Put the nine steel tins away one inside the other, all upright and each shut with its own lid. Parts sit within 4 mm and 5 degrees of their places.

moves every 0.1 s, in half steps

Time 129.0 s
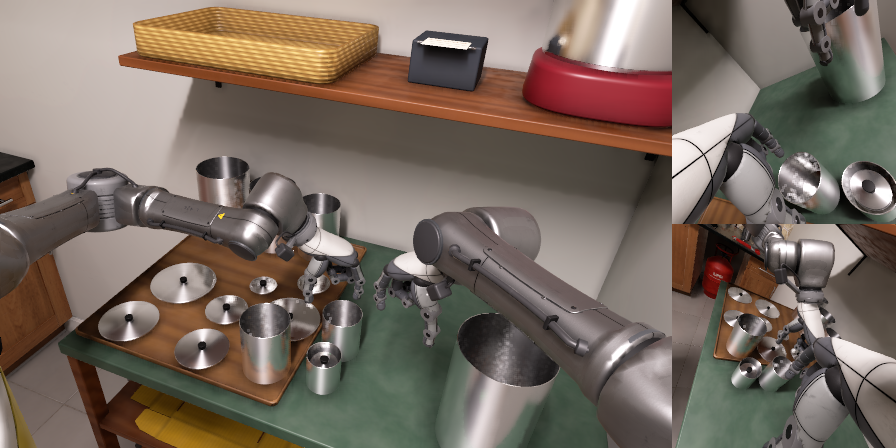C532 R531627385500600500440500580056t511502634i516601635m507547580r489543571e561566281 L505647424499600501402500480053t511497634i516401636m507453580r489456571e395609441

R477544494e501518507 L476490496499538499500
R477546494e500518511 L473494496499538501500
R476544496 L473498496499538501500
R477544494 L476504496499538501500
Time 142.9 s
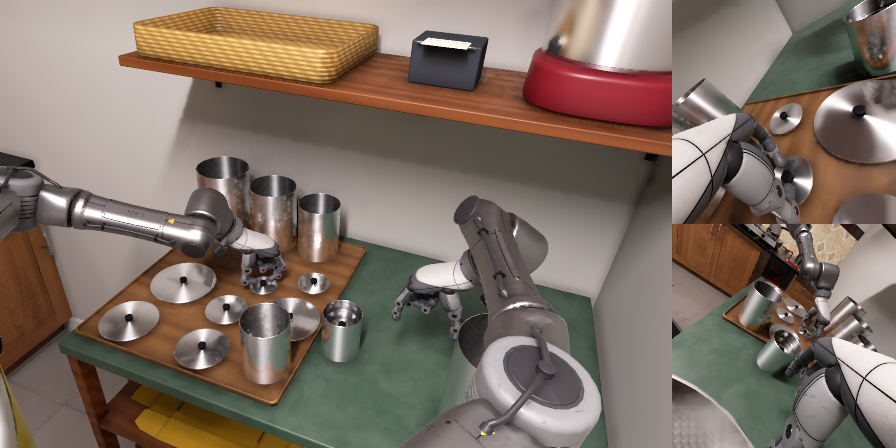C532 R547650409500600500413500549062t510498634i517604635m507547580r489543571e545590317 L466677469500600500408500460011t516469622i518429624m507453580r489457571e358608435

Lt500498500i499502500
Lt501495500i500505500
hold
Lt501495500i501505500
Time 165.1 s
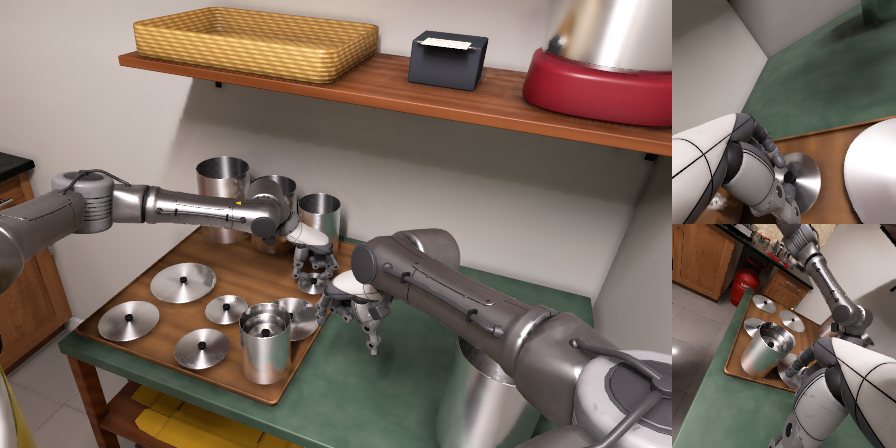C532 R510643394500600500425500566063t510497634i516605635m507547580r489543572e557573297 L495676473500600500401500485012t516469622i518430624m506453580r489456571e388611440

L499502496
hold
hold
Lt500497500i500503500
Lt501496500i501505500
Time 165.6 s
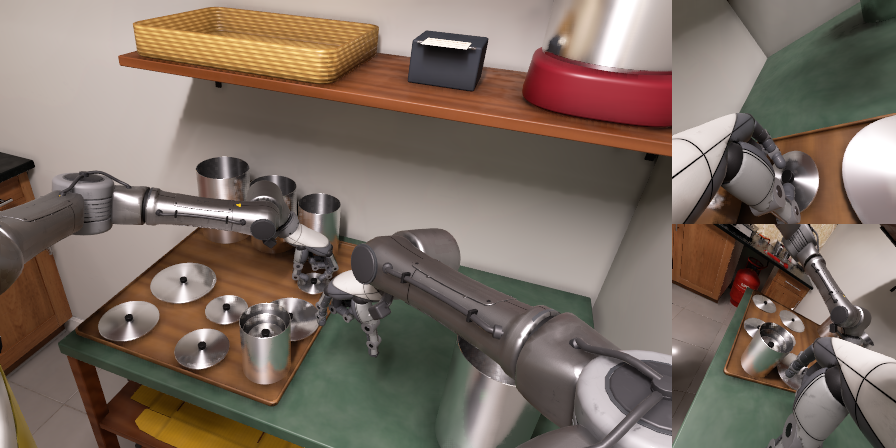C532 R510643394500600500425500566063t510497634i516605635m507547580r489543572e557573297 L495677473500600500401500485010t517468622i518431624m506453580r489456571e388612440

Lt501496500i501505500
Lt501496500i501505500
Lt500496500i500505500
Lt501496500i500505500
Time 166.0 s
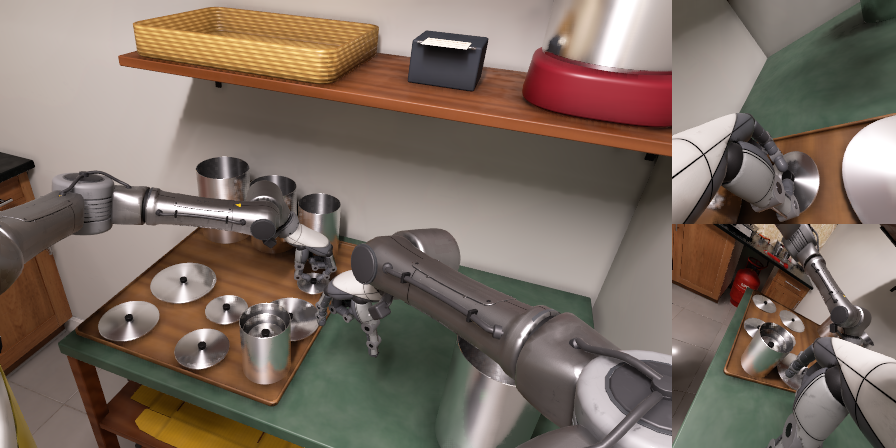C532 R510643394500600500425500566063t510497634i516605635m507547580r489543572e557573297 L495677473500600500401500485002t517463622i519436625m506453580r489456571e388612440

Lt500499500i500501499
Lt500496498i501505497m500500499r500500499
Lt500496498m500500497r500500497
Lt500495499
Lt500496499m500500497r500500497
Lm500500497r500499497
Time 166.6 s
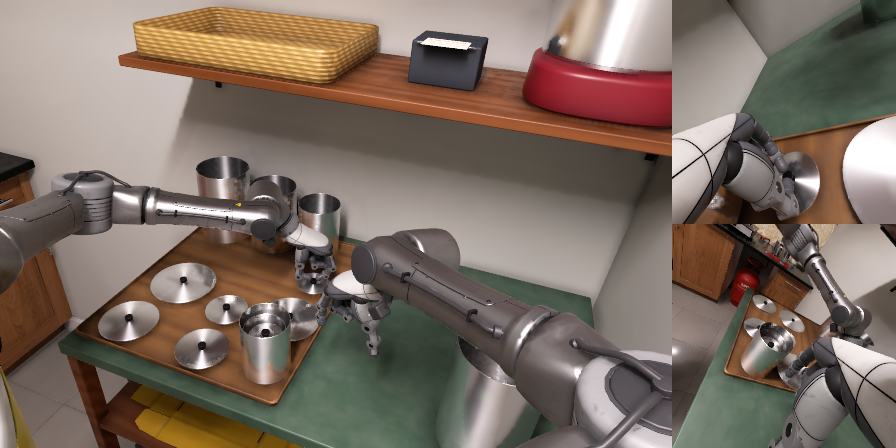C532 R510643394500600500425500566063t510497634i516605635m507547580r489543572e557573298 L495677473500600500401500485001t518462622i519438623m507453577r489456568e388612440

Lt500496499
L499490496
L499472496
L496452484
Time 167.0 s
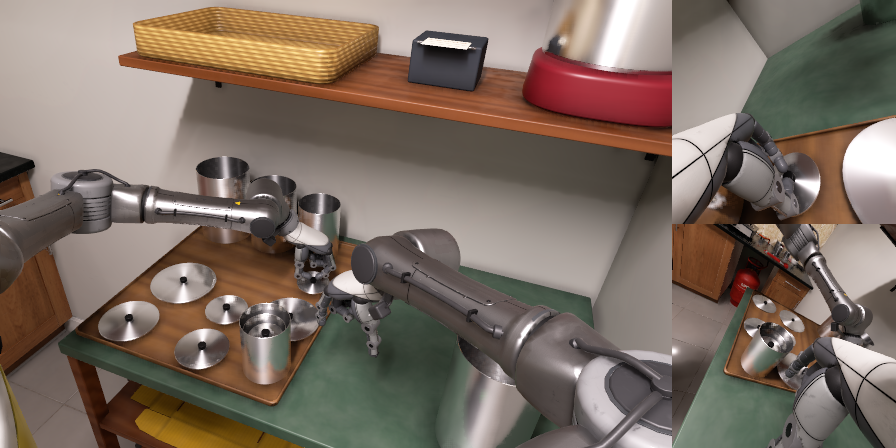C532 R510643394500600500425500566063t510497634i516605635m507547580r489543572e557573298 L495675473500600500401500485001t518462622i519438623m507453575r489455566e388611440

L489438463t500494498i500505498m500500499r500500499
L483428443501502501500t500494498i501506498m500500498
L479420431t500493497i501507497r500500498
L475420423t500492497i501508496m500499498
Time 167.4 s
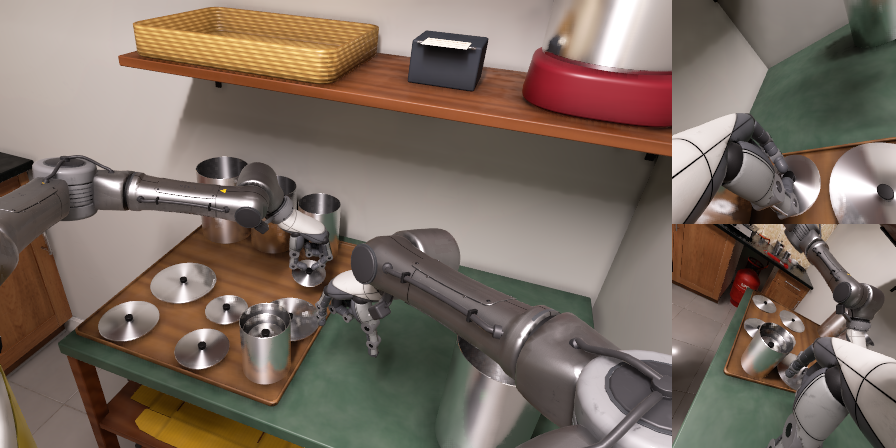C532 R510643394500600500425500566063t510497634i516605635m507547580r489543572e557573297 L492661463500600501401500486000t518462622i519438624m507453573r489455565e380604441

L474422419497502500500t501491497i502509496m500499498r500499498e466456503
L474428414497504500500t501490497i502510496m500499498r500499498
L472436409t501490496i502511495m500500498
L471450402499504501500t501489496i502512494m500500498r500499498
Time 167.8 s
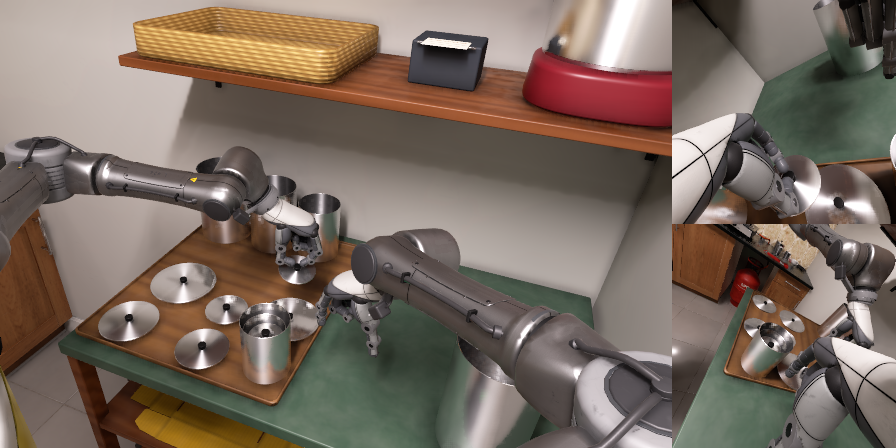C532 R510643394500600500425500566063t510497634i516605635m507547580r489543572e557573297 L486646446501600501401501487000t518461622i519438624m507452570r489454562e372596441

L467466395t501488496i502513494m500500498
L467480392t501488496
L467494392499502501500t501488495r500500499
L470504404t501488495m500499499
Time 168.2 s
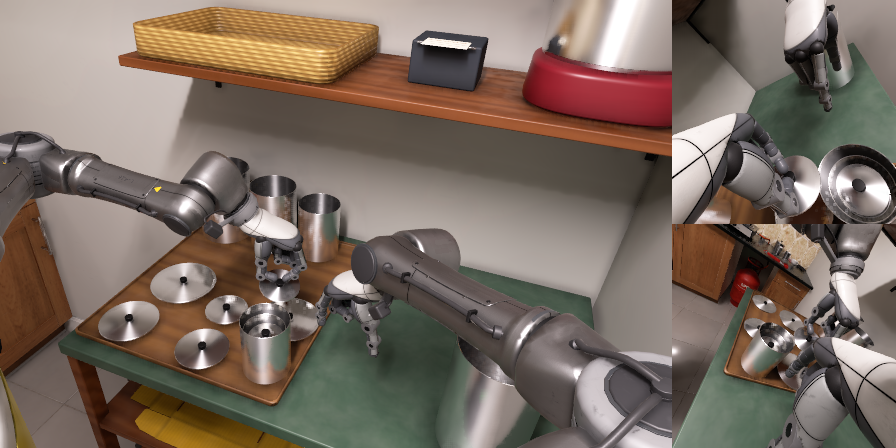C532 R510643394500600500425500566063t510497634i516605635m507547580r489543572e557573297 L479642425500600501401500488000t518461623i519438625m507452569r489454561e367594440

L475508418499502501500t501488495
L482508436t501488495
L486508455497502500500t501488495
L493504473t501488495
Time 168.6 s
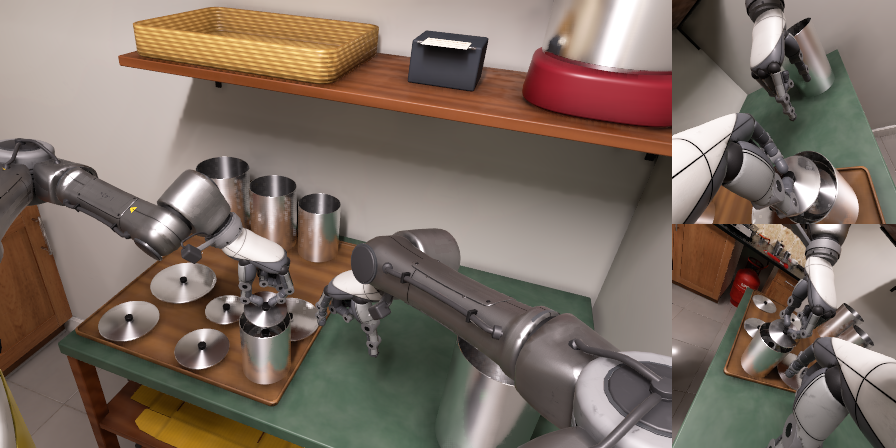C532 R510643394500600500425500566063t510497634i516605635m507547580r489543572e556573298 L475644412500600500401500489001t518461622i519438625m507451568r489454560e366597440

L496500487t500490496i502511494
Lt500494498i502508496
Lt499495498i501506497
Lt499495498
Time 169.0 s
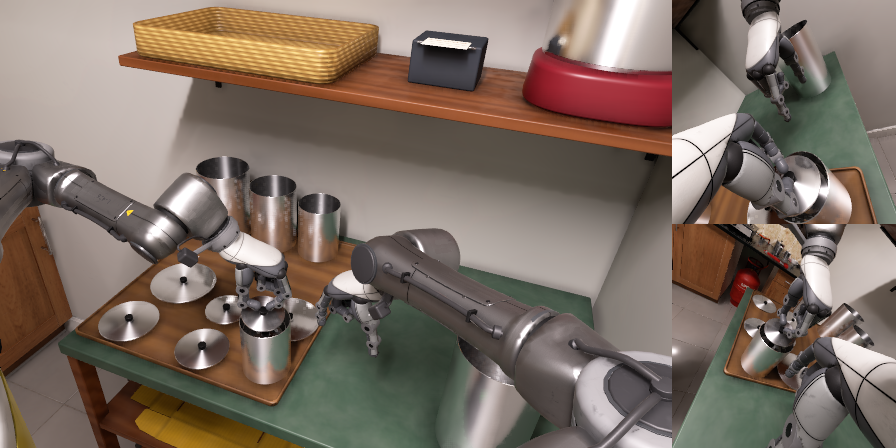C532 R510643394500600500425500566063t510497634i516605635m507547580r489543572e556573298 L474644411500600500401500490001t518461622i519438625m507451568r489454560e366597440

L501502496499500499500t500495498m500501501
L500510494493500496500t499495498r500500501
L500520494492500494500t499495498
L499528496t499495498
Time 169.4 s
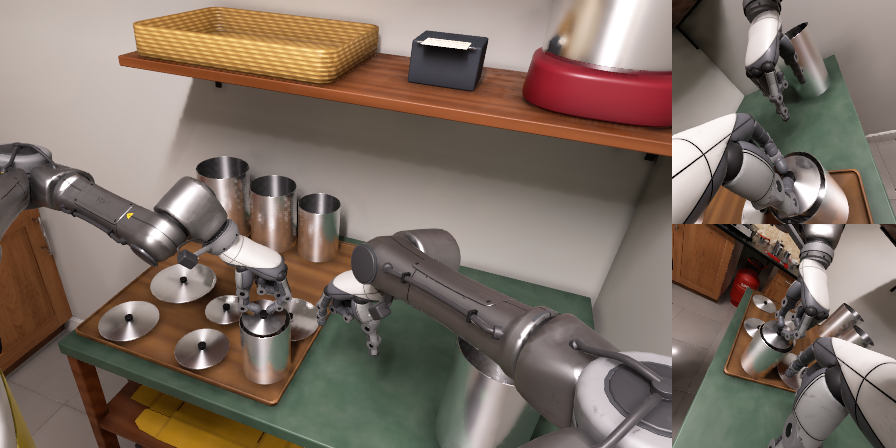C532 R510643394500600500425500566063t510497634i516605635m507547580r489543572e557573298 L475646410502600496401502490000t518461622i519438625m507452569r489454561e364599439

L500528497t499495498
L500520497500500497500t499495498
L501514496t499495498
L499510496t499495498
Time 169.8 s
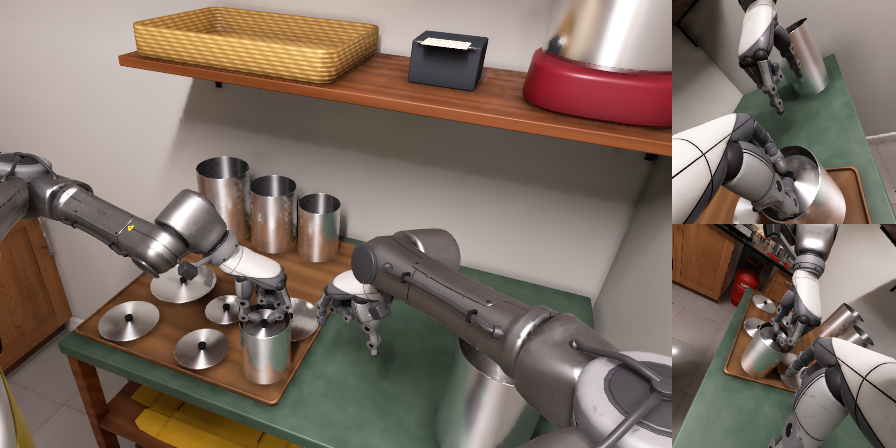C532 R510643394500600500425500566063t510497634i516605635m507547580r489543572e556573298 L475651410504600495401503490000t518462622i519438625m507452569r489454561e363603438

L499506496t499495498
L500502497t499494498
Lt499494498i501507497
Lt500492497i502508496r500500499
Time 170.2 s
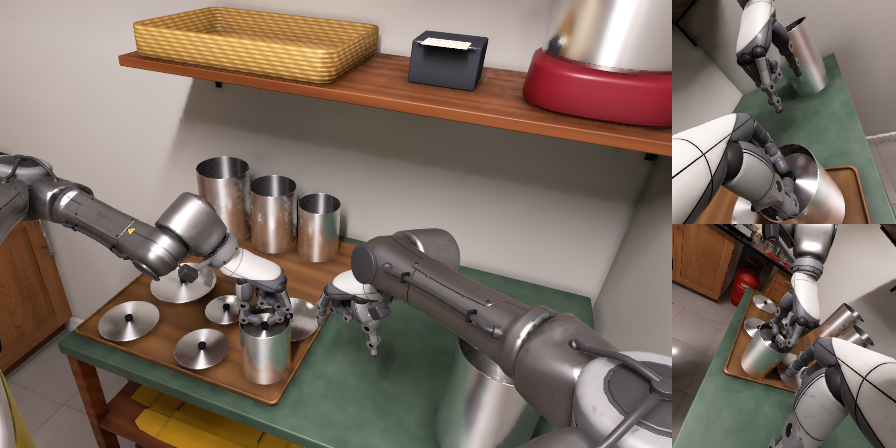C532 R510643394500600500425500566063t510497634i516605635m507547580r489543572e556573298 L475652410504600495401503490001t518462623i519438624m507452569r489454561e363604438

Lt500492497m500499499
Lt500496498i501504498
Lt500501500i499500500m500501500r500500501
Li499499500m500501501
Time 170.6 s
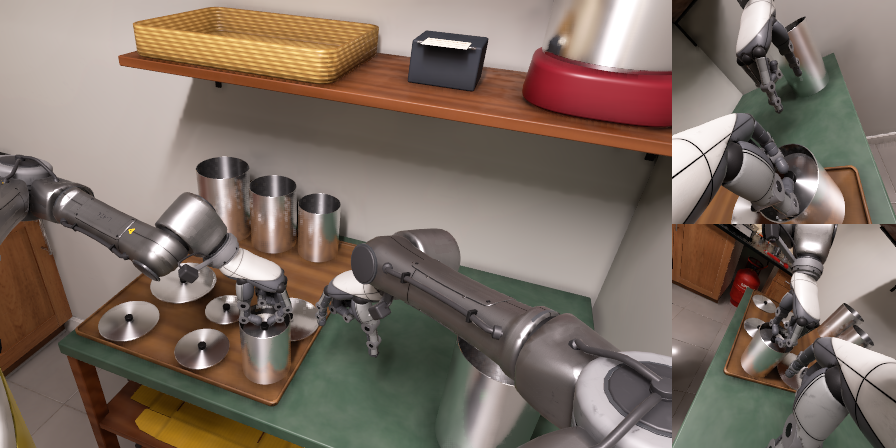C532 R510643394500600500425500566063t510497634i516605635m507547580r489543572e557573298 L475652410504600495401503490001t518462623i519438624m507451568r489454561e363604438

Lt500501500
Lt500502500i500498500
Li500498500
Lt499506500i499496500
Lt499506500
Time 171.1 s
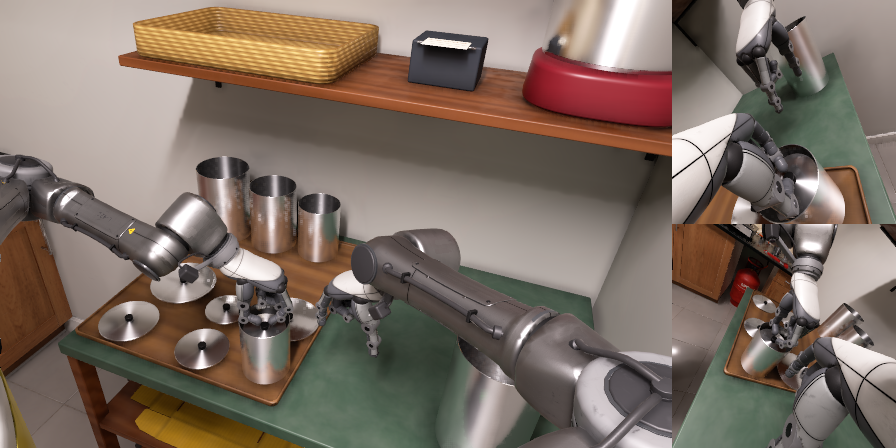C532 R510643394500600500425500566063t510497634i516605635m507547580r489543572e556573298 L475652410504600495401503490003t517463622i518435624m507452569r489454561e363604438

L497500497t499506500i500498500
Lt499505500
hold
hold
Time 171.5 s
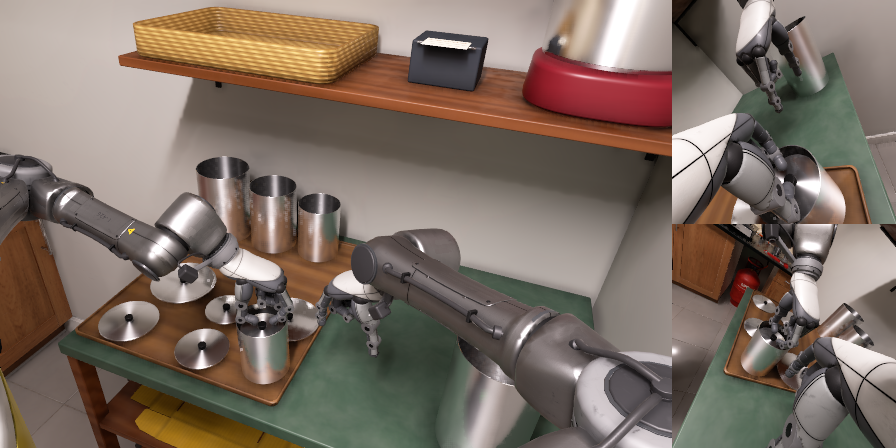C532 R510643394500600500425500566063t510497634i516605635m507547580r489543572e556573298 L475652410504600495401503490008t517467622i518433624m507452569r489454561e363604438

hold
L500488497
L500476497t499503501
L500466497t500501501
L501464496t501497500m500501505r500502504
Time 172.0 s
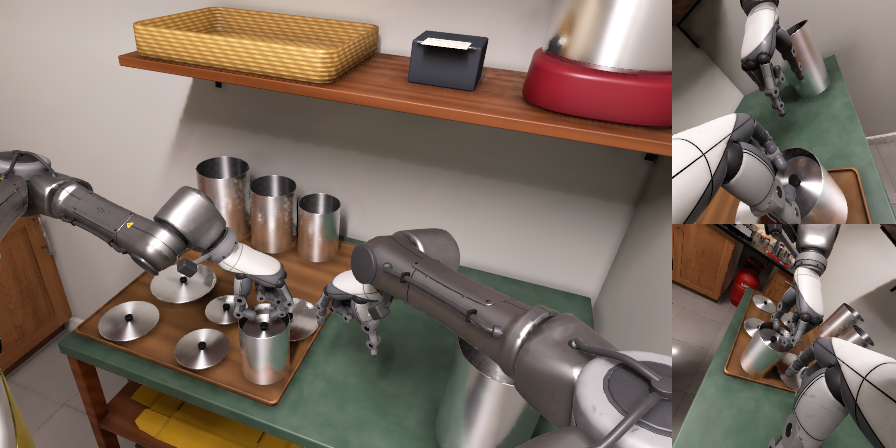C532 R510643394500600500425500566063t510497634i516605635m507547580r489543572e556573298 L475649410504600495401503490011t516470623i518433624m507452569r489454561e363601438

L501470496t501496500m500500506r500501506
L500478497m500500507r500501506
Lt500498500m500500506r500501505
Li500500499m500501504r500501504
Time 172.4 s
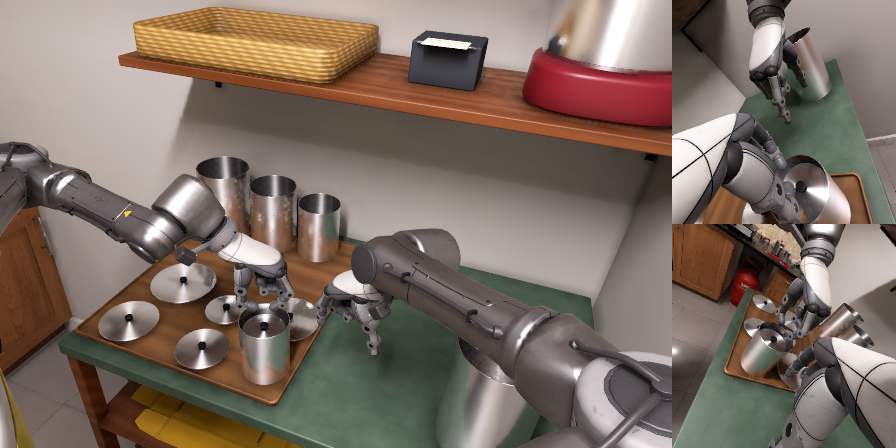C532 R510643394500600500425500566063t510497634i516605635m507547580r489543572e556573298 L475644410504600495401504490007t517466623i518433624m507453577r489456569e363598439

Lm500500502
Lm500500502
hold
R500492497e499496504 L500490497e504488501
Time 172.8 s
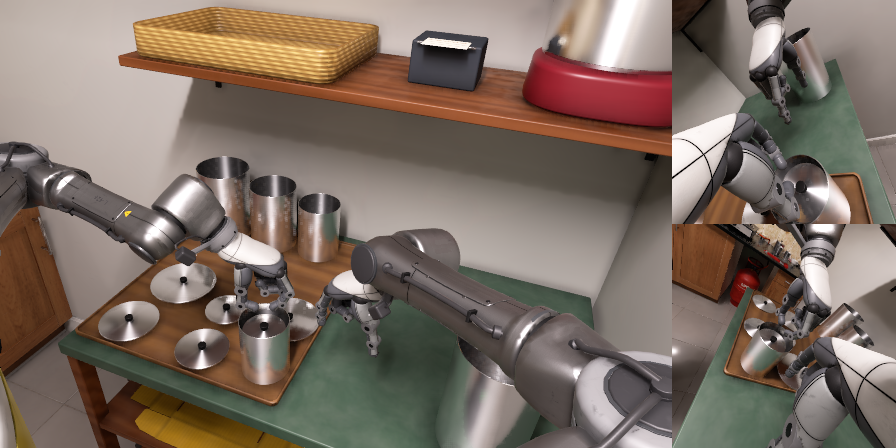C532 R510643394500600500425500566063t510497634i516605635m507547580r489543572e556573298 L475644410504600495401503490006t517466623i518433623m507453580r489456571e363598439

R500478497e499484504 L500478497e504476501
R499464496e499470504 L499464496e504464501
R499454496e499464501 L499454496e504458501
R499452496e499464501 L499452496e506460500
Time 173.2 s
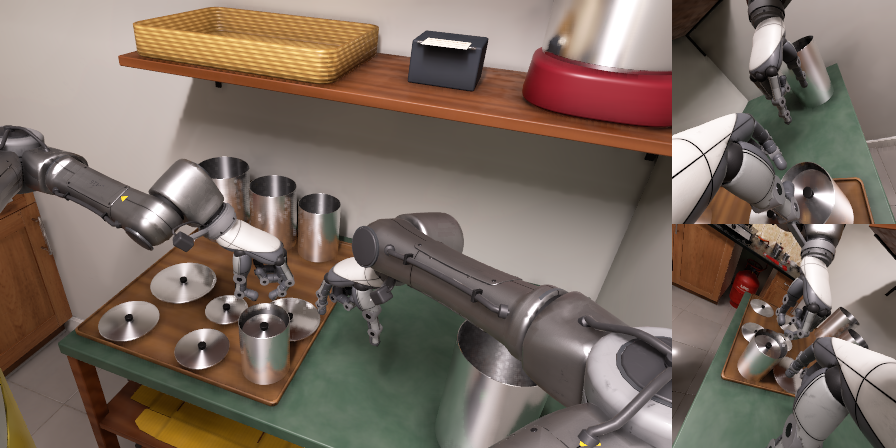C532 R510635394500600500425500566063t510497634i516605635m507547580r489543572e556567297 L475636410504600496401504490006t517466623i518433623m507453580r489456571e363591439

R500452497e500462503 L500452497e506460503
R500462497e499468504 L500462497e504464501
R500466497e499472504 L500466497e504468501
R499468496e500474503 L500468497e504472501
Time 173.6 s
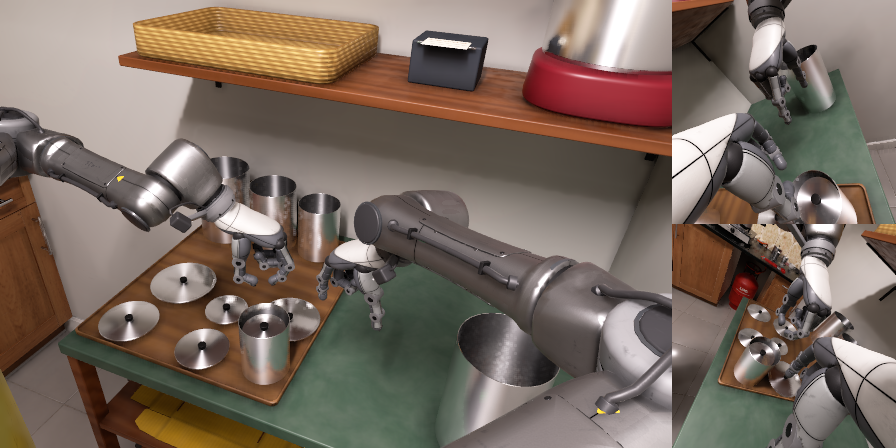C532 R510627394500600500425500566063t510497634i516605635m507547580r489543572e556559297 L475629410504600495401504490006t517466623i518433623m507453580r489456571e363583439

R500464497e500472503 L500466497e504470501
R500464497e499470504 L499464496e503468500
R499464496e499468504 L499464496e503466500
R499462496e499466504 L500460497e506464500
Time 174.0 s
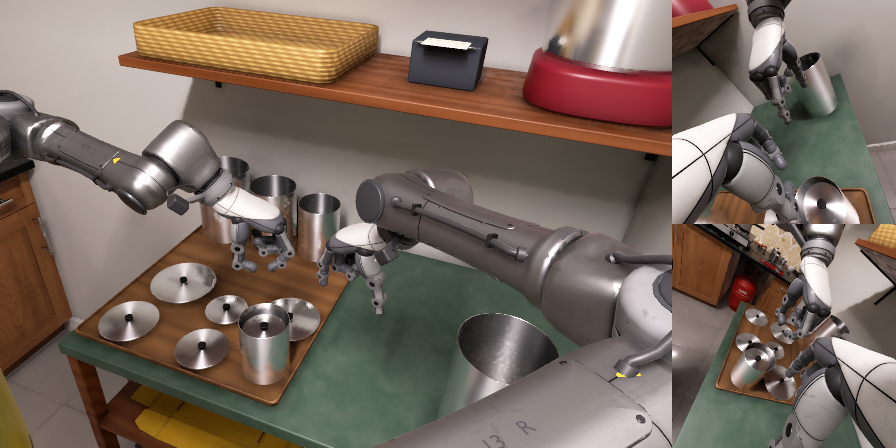C532 R510620394500600500425500566063t510497634i516605635m507547580r489543572e556552297 L475622410504600495401504490006t517466623i518433623m507453580r489456571e363575439

R499460496e499466504 L500460497e506464500
R500458497e499464504 L500458497e504464501
R500462497e499468504 L499462496e504468501
R501466496e500474503 L499466496e504470501
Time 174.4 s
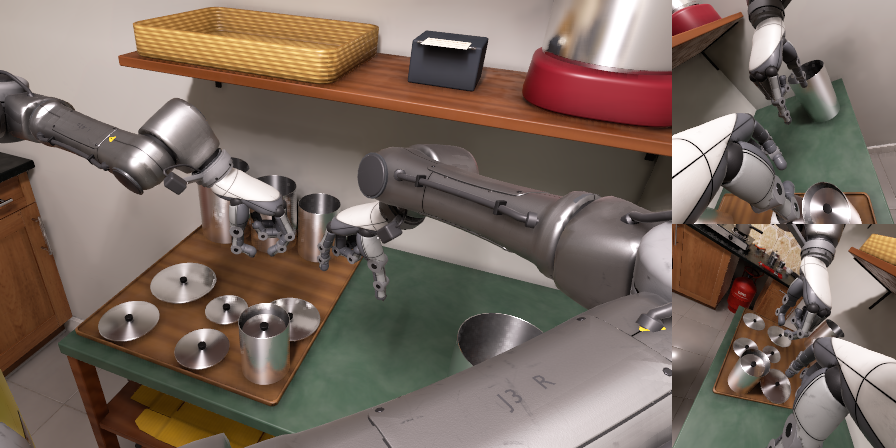C532 R510612394500600500425500566063t510497634i516605635m507547580r489543572e556544297 L475614410504600495401503490006t517466623i518433623m507453580r489456571e363568439

R500468494e500474503 L500468497e506472500
R499470496e500472506 L500470497e506472500
R499478496e499476507 L500478497e506478500
R500490497 L499490496e506488500
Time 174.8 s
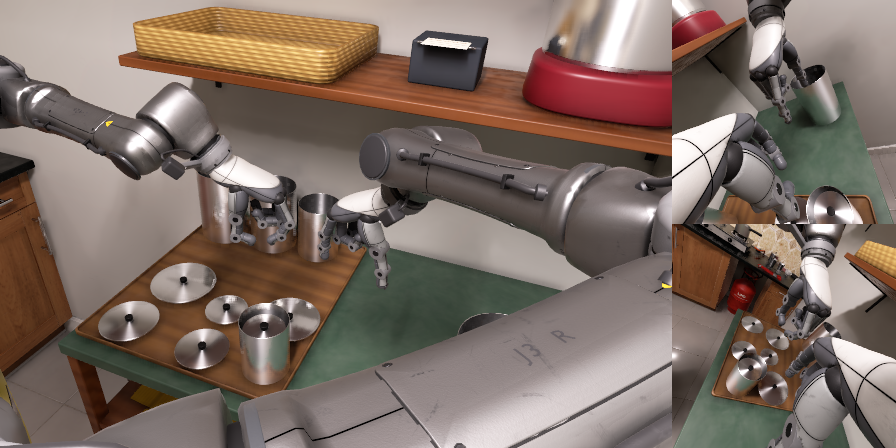C532 R510607394500600500425500566063t510497634i516605635m507547580r489543572e556537297 L475609410504600495401503490006t517466623i518433623m507453580r489456571e363561439

Le506500500
R500498497
hold
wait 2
Rt500499500i501502500m500500507r500500502
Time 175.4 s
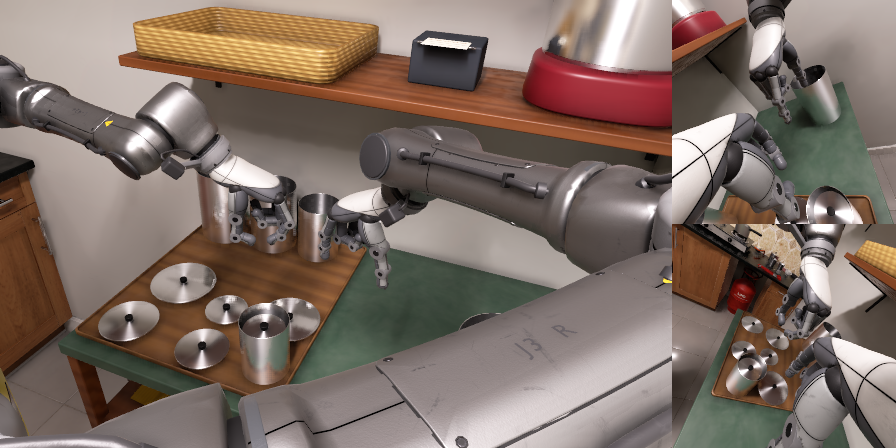C532 R510607394500600500425500566063t510497634i516605635m507547580r489543572e557537297 L475609410504600495401504490006t517466623i518433623m507453580r489456571e363561439

Rt499497500i504505500m499508529r500499519
Rt499494500i507506500m499536549r498516546
Rt499494499i507505499m500561543r498550555
Ri502502499m501554522r499563536
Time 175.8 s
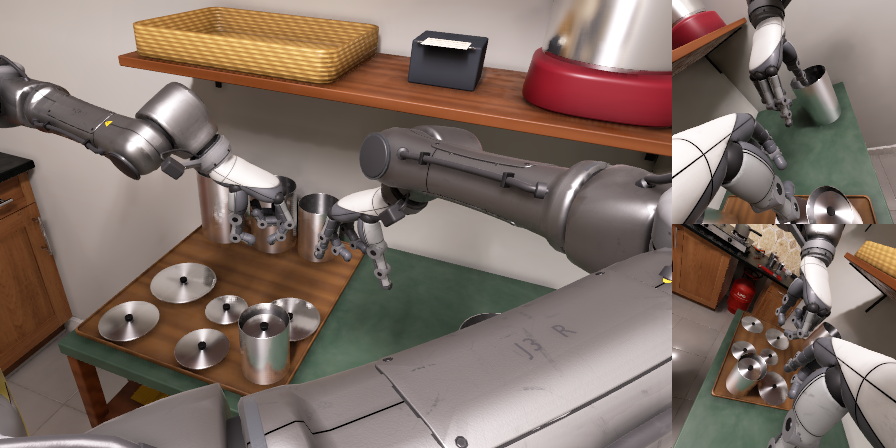C532 R510607394500600500425500566090t509491633i523612635m506582631r487561621e556537297 L475609410504600495401504490006t517466623i518433623m507453580r489456571e363561439

Ri502501500m501528504r502546511
Rm500510500r502520499
Rm500504500r501511499
R499498493t501505501i500499500m500497500r500499499 L499502499501498501500
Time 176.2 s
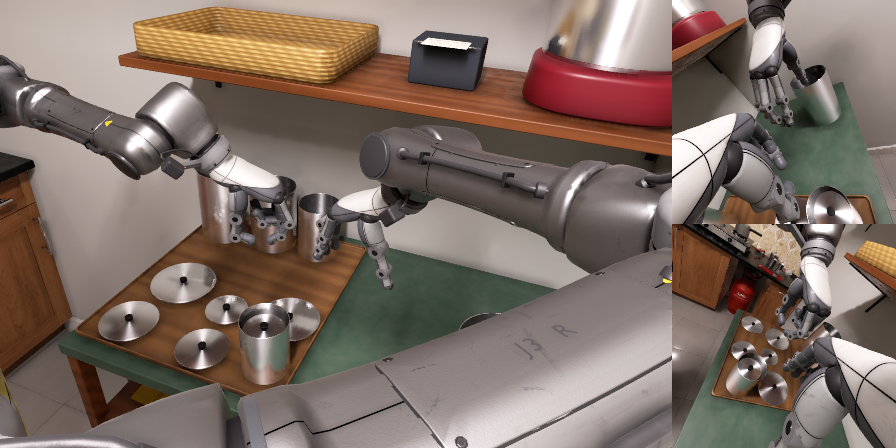C532 R510607394500600500425500566104t509490633i525611635m506612635r489609632e556537297 L475609410504600495401504490006t517466623i518433623m507453580r489456571e363561439

R493498482503506500500t501509501i500495500m500491500r500493499 L491514503503494503500
R489498466503516500500t502511501i500493500m500489500r500489500 L483528508503486503500
R482498448504524499500t502510500i500495499m500489500r500491500 L470544518504478504500
R475498432506530500500t502510500i500496498m500489500r500490500 L459550532507470504500
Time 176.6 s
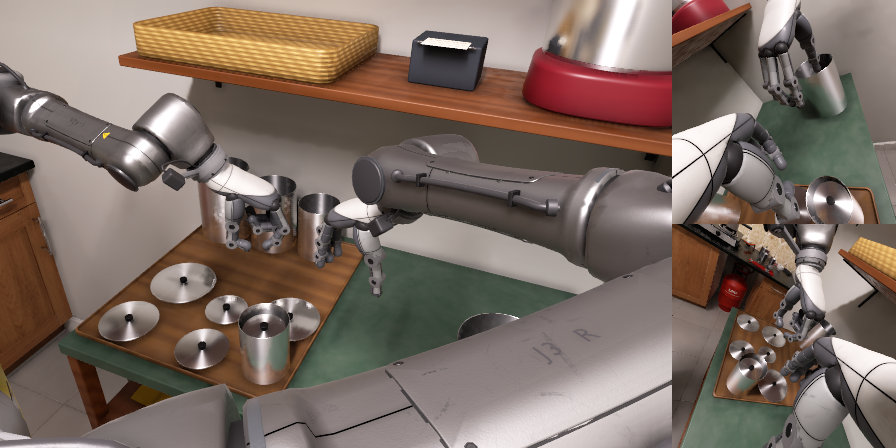C532 R509607388501600502432499574083t511502634i525602637m506600635r489599631e558533292 L471615413502600497402501480006t517466623i518433623m507453580r489456571e361564438

R471498422507534501500t502510500i500495499m500489500r500490500 L449546551508468500500
R468500419507536501500t502510500i500493500m500490500r500489500 L443536568509470497500
R468502419507536501500t502510500i500491500m500490500r500489500 L440520582510472493500
R472500426507534501500t502510500i500490500m500489500r500495500 L446508582509474492500
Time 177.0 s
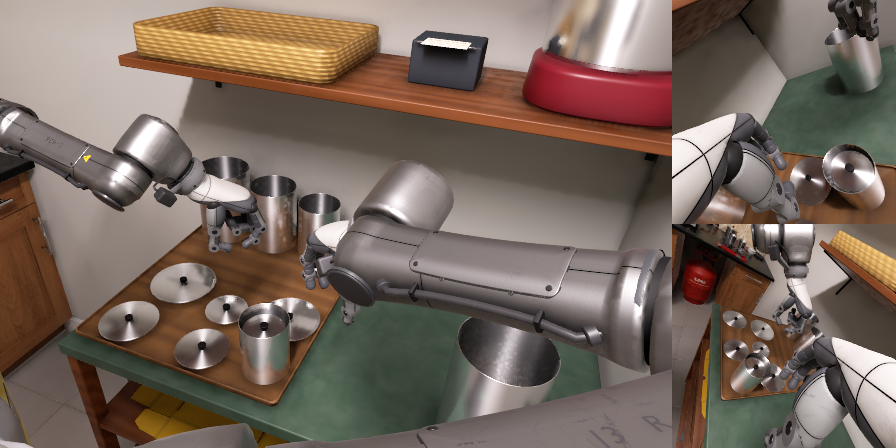C532 R502607373502600506453495588059t513515634i525593636m506586635r489585631e563538277 L460622427504600503409505460006t517466623i518433623m507453580r489456571e348564432

R481500446506526500500t501508500i500489500m500495500r500495500 L460500562507482493500
R488502462503520500500t500502500i500489500m500496500r500496500 L473498544506488494500
R490502470503516500500t500502500i500495500 L479498535504490496500
R487500476504514499500t500499500m500499500e499456501 L480498534504490496500
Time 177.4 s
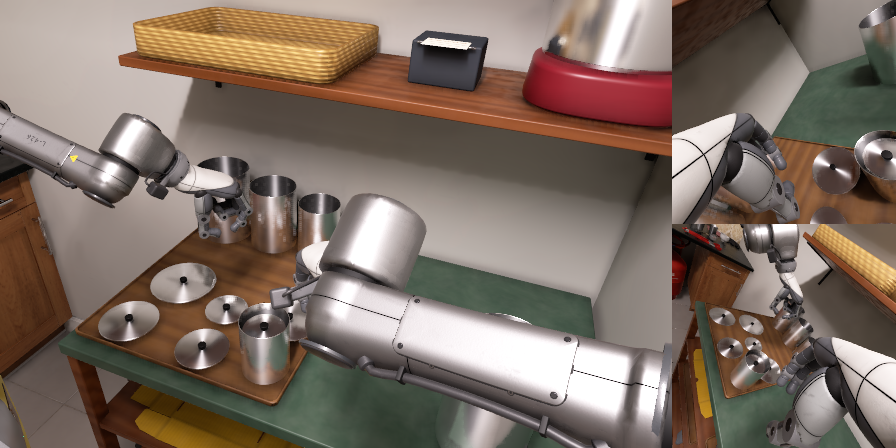C532 R499607364503599510468492594043t514521634i525581636m506579635r489579631e564548269 L454623438508599507414510450006t517466623i518433623m507453580r489456571e340559429

R489498472504514499500t500507499i500496499m500498499e481354527 L476496535504488496500
R496498459503518500500t500501500i500498500m500499500e460296539 L464494552506484492500
R505498448501522501500t500505500i500496500m500498500e440302542 L451492573507478490500
R527498459501528501500t500498500i500500501m500501500e452372522 L446494584509476489500
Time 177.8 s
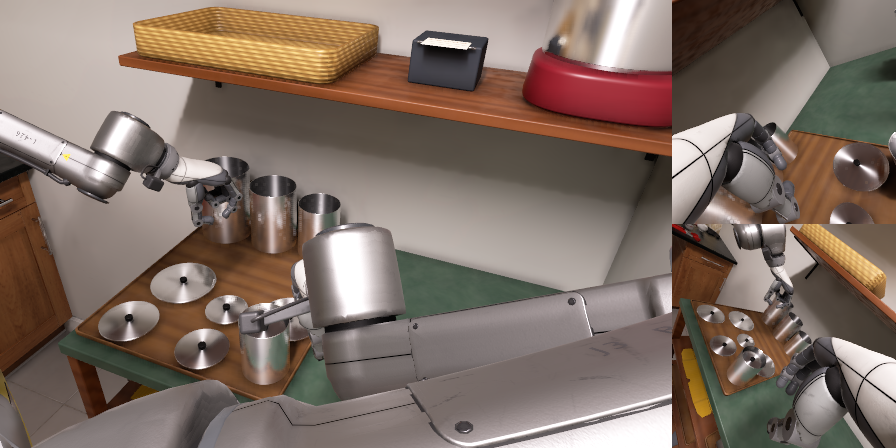C532 R498607357504599513480488597037t514524634i525578635m506578635r489579631e558515276 L447622450512599512421516441006t517466623i518433623m507453580r489456571e334554425

R552498485503532500500m500501500e480448497 L446494587509474489500
R571500509504534501500i500501500e499492487 L454496576507478490500
R576502523506536500500e503504494 L466496562507482493500
R575502530507536499500e501508504 L474496545506486494500
